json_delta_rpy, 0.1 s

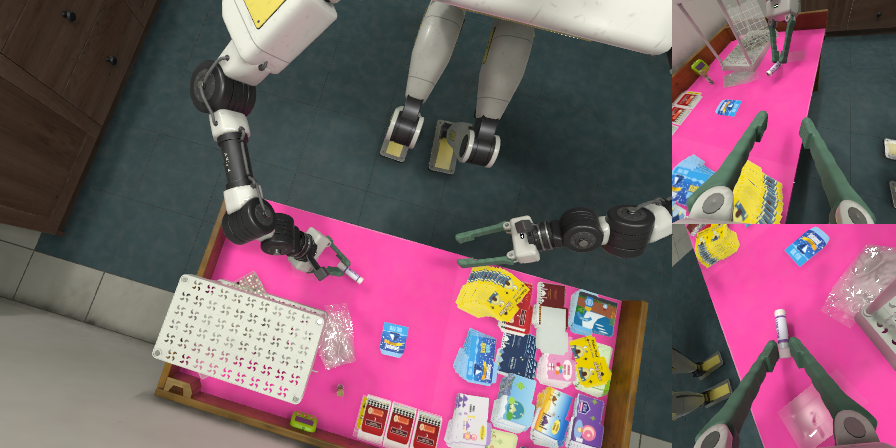R 630 -179 59, 5 60 -80, 92 -35 -20, 17. L 514 104 142, 33 -75 -58, -93 -17 -31, 51. Camera 709 -170 1080, -18 -5 -98, -28 96 0

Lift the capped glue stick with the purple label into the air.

{"right": {"position": {"x": -1.6, "y": 2.6, "z": 6.4}, "rotation": {"roll": 0.7, "pitch": 2.8, "yaw": -3.1}, "grip": 0.01}, "left": {"position": {"x": 2.2, "y": -4.3, "z": 3.0}, "rotation": {"roll": 0.3, "pitch": -1.0, "yaw": 0.0}, "grip": 0.38}}
